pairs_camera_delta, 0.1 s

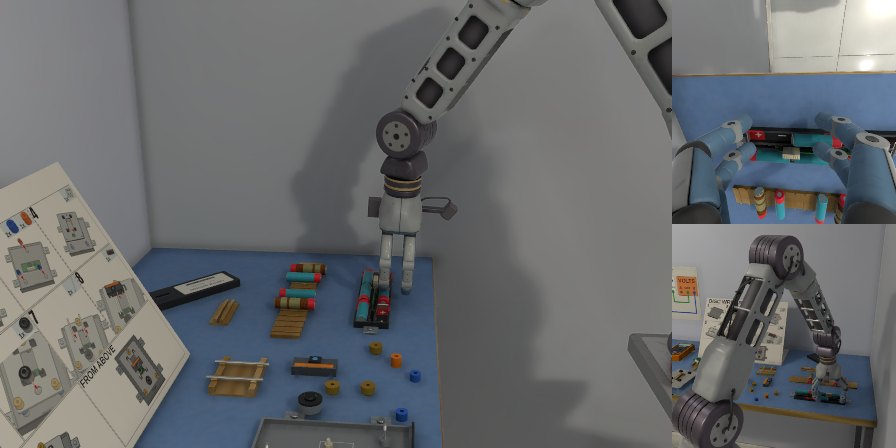R 101 83 1187, -3 91 42, -10 41 -91, 69, tips 18 -43 146, 18 43 147, -18 42 143, -18 -42 146. Base. Camera 492, 0 -95 -32

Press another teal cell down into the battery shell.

position x=+0 y=+13 z=+6 rotation rx=+0.8 ry=+0.5 rz=-0.6 grip=+1 thumb thumb_x=+0 thumb_y=+0 thumb_z=+0 index index_x=+0 index_y=+0 index_z=+0 middle middle_x=+0 middle_y=+1 middle_z=+4 ring ring_x=+0 ring_y=+0 ring_z=+0 | base forward=+0 left=+0 turn_left=+0.0
